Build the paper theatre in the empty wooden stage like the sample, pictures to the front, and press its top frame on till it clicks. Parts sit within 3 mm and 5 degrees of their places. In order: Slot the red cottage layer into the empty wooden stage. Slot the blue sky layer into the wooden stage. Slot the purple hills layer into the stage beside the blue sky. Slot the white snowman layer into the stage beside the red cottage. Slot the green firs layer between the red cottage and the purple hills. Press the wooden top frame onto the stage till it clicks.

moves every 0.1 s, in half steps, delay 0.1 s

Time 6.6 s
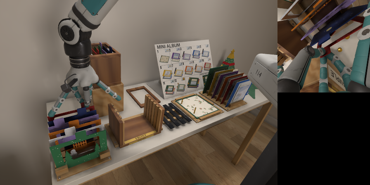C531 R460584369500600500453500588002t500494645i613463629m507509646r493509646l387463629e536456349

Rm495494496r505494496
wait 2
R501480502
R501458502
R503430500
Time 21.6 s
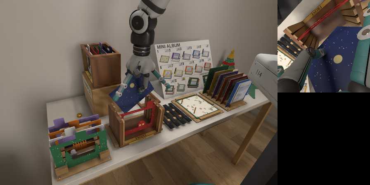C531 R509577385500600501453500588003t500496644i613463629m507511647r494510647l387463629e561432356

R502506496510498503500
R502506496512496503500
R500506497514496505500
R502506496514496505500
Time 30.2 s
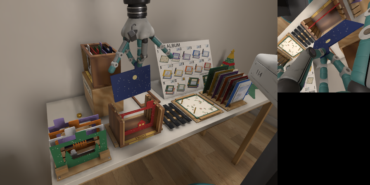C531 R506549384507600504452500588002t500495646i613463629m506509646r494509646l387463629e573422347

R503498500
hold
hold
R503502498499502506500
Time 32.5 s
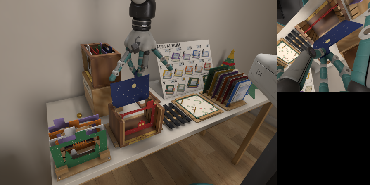C531 R507557383499600502454498589002t500495646i613463629m507509646r494509646l387463629e572423349

R503498500
hold
R504510502498500501500
R508530504498500504500
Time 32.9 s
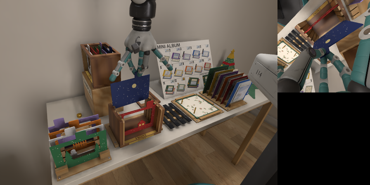C531 R507557383499600502454498589002t500495646i613463629m507509646r494509646l387463629e572423349

R511552507497500505500
R509568505497500502500
R507576502499500498500
R503576500499500496500
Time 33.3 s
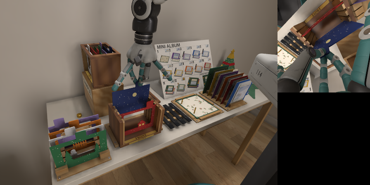C531 R509570384498600500454499589002t500495646i613463629m506509646r494509646l387463629e567427353

R503562500
R503542500
R503522500
hold
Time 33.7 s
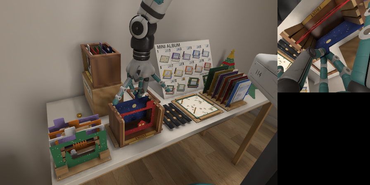C531 R509582384500600500454500589002t500495646i613463629m506509646r494509646l387463629e559434357

hold
R502498499
hold
R503500500t500504498m497497498r502497498
Rt500499500m500499500r500499500
Rm500501500r500501500
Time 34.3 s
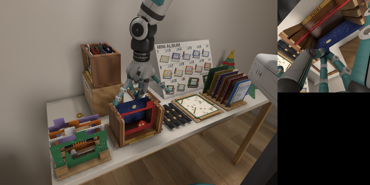C531 R509582384499600500454500589002t500495646i613463629m506509646r493509646l387463629e558435358

Rm501501500r500501500
R502496499t500499499r499501499
Rt500499500m501501500
R500486500t500496500m502502500r498502500
R499470498t500497500m502502499
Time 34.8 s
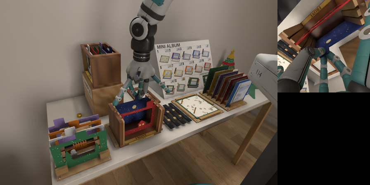C531 R509582384499600500454500589007t500493646i613463629m508511647r492511646l387463629e559434357

R482462486t500497500
R454466467t500496501m500500499
R429476454m499499501r501499500
R416486449m499499501
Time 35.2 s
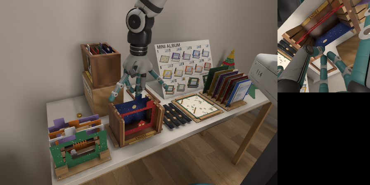C531 R504576381499600500454500589012t500489646i613463629m509512646r491513647l387463629e560432354

R414494445
R413496444500498500500t500499500
R413496444
R414498445
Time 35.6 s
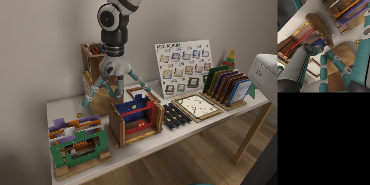C531 R485574369500600500453500589012t500486647i613463629m508511647r492512647l387463629e552437348

R414500445
R414500445
R414500445
R414502445
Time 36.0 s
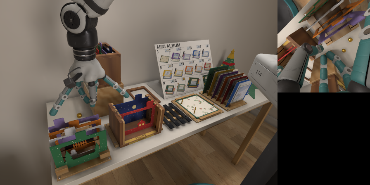C531 R466574357500600500453500588012t500486647i613463629m508511647r492512647l387463629e542445343

R422514449
R435528459
R457538475
R483540491498498501500
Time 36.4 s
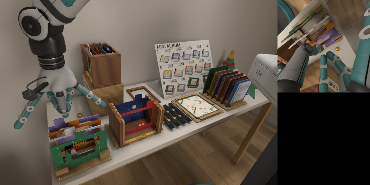C531 R449578347501600500453500588012t500486647i613463629m508511647r492512647l387463629e533458338

R500530500
hold
R504500502
hold
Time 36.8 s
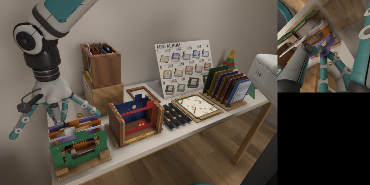C531 R447584345500600500453500588012t500486647i613463629m508511647r492512647l387463629e530463337

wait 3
R502498503
hold
R502498503
hold
hold
Rt500509497m496495497r503495498
hold
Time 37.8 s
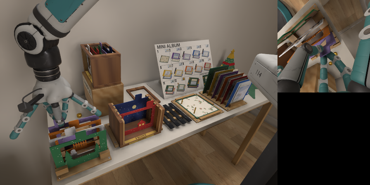C531 R447584345500600500453500588012t500486647i613463629m508511647r492512647l387463629e530463337

Rt500509497m496495497r503495498
Rt500509497m496495498r504495498
Rr504495497
Rt500509496m496495497r505495496
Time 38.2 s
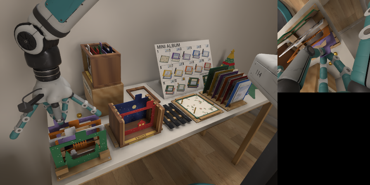C531 R447584345500600500453500588003t500493645i613463629m507508646r493508646l387463629e530463337

Rt500511494m495494496
hold
Rr505494496
Rt500509495
Rr505493496
hold
R501496502
R501480502
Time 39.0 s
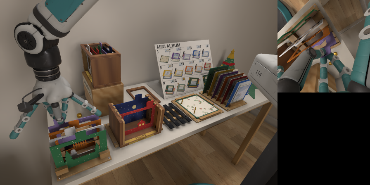C531 R447584345500600500453500588002t500495646i613463629m506509646r493509647l387463629e530463337

R501460502
R504432502
R504412502
R509398505
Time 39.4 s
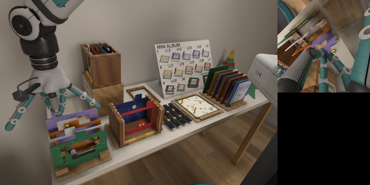C531 R447574345500600500453500588002t500495646i613463629m506509646r493509647l387463629e533459337

R516394508
R534398517
R552410528501500502500
R574432539502500503500
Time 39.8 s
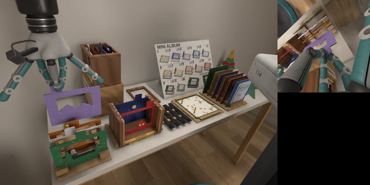C531 R451552348499600500453500588002t500495646i613463629m506509647r493509647l387463629e541446337

R587454546502500503500
R595476550502500503500
R598488553504500505500
R599496552504502505500
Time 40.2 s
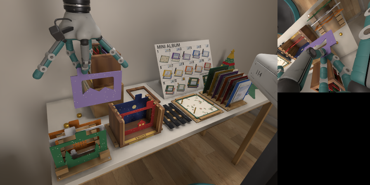C531 R470544357496600502453496588002t500495646i613463629m506509647r493509647l387463629e557431339

R599498552504502505500
R595500550504500505500
R586502545502500503500
R564506533501500502500
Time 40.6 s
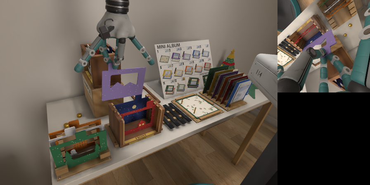C531 R490544368491600504453492588002t500495646i613463629m506509647r493509647l387463629e572422341

R541512523
R521514511
R508514504
R503512500
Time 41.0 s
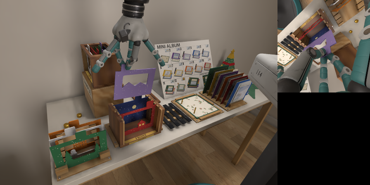C531 R497547372491599505453492588002t500495646i613463629m506509647r493509647l387463629e577420342

R503508500
R503504500
hold
hold
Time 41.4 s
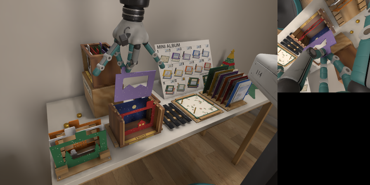C531 R497549372491600505453492588002t500495646i613463629m506509647r493509647l387463629e576420342

hold
R501506502497500500500
R501514502494500499500
R501518502
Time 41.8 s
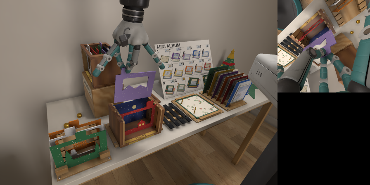C531 R497550372492600503453493588002t500495646i613463629m506509647r493509647l387463629e575420343

R501518502497500500500
R505514503
R507512502502500499500
R503516500502500496500
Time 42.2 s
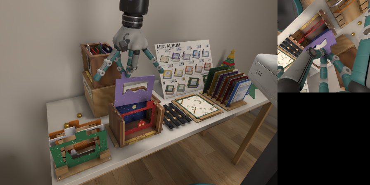C531 R497554373492600502453495588002t500495646i613463629m506509647r493509647l387463629e572422344

R498520497503500495500
R496514498
hold
R504496502500500500500
